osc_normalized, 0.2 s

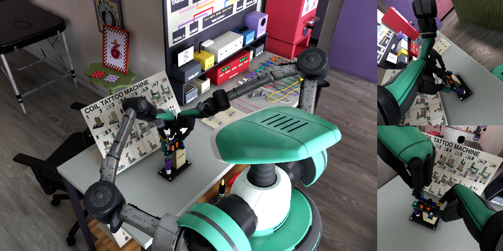R 466 -148 1061, 2 44 -90, 100 4 4, 3, tips 16 34 125, 16 59 126, 7 45 63, -10 43 56, -22 42 51. L 463 -73 1110, -1 -4 -100, 10 99 -4, 0, tips 8 -36 125, 22 -57 126, 7 -45 71, -10 -40 65, -21 -40 58. Base. Camera -223 566 1950, 51 -56 -65, -74 -67 0

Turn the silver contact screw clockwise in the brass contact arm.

[0.000, 0.000, 0.000, 0.000, 0.000, 0.000, 1.00, 0.000, 0.000, 0.000, 0.000, 0.000, 0.000, 0.000, 0.000, 0.000, 0.000, 0.000, 0.000, 0.000, 0.000, 0.000, 0.000, 0.000, 0.000, 0.000, 0.000, 0.000, 1.00, -0.027, 0.046, 0.012, 0.018, -0.044, 0.018, 0.000, 0.000, 0.000, 0.000, 0.000, 0.000, 0.000, 0.000, 0.000, 0.000, 0.000, 0.000]
